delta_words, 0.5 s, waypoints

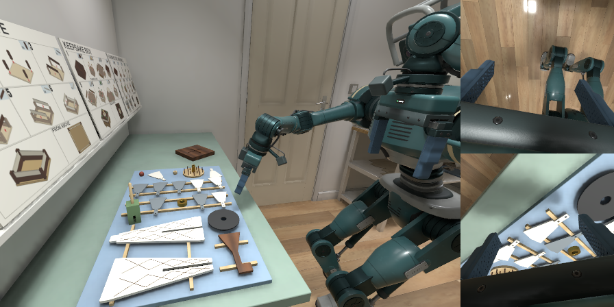R 54 332 638, -31 95 8, -26 0 -96, 106. L 325 137 381, 0 100 0, -3 0 100, 110. Base. Camera 1209, 1 34 94, 100 -4 0

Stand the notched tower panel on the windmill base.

R down 1 tipaway 0 L left 1 down 1 tipaway 0 B631494613
